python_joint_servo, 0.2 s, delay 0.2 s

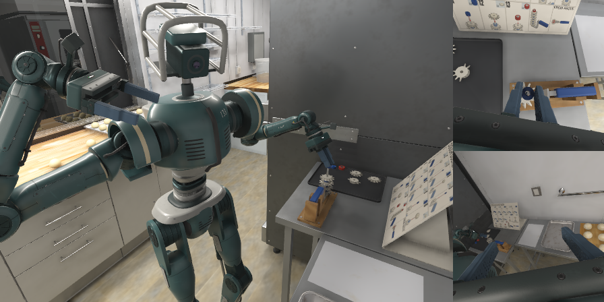R joints 43 78 42 134 -52 87 31, 230 -243 553, 67 64 -37, 67 -74 -8, 110. L joints -41 35 61 130 -112 82 -12, 281 488 167, 58 -2 -81, -3 -100 0, 21. Torso joints 488. Base. Camera 721 -463 677, -68 60 -41, 68 73 -5
right.servo_j([0.745, 1.356, 0.739, 2.343, -0.910, 1.518, 0.546])
right.gripper.move(0.110)
left.servo_j([-0.717, 0.603, 1.064, 2.277, -1.947, 1.425, -0.206])
left.gripper.move(0.021)
torso.move(0.488)
base.move(0.000, 0.000, 0.000)

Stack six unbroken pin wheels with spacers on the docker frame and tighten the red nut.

left.servo_j([-0.720, 0.553, 0.987, 2.245, -2.006, 1.353, -0.259])
left.gripper.move(0.000)
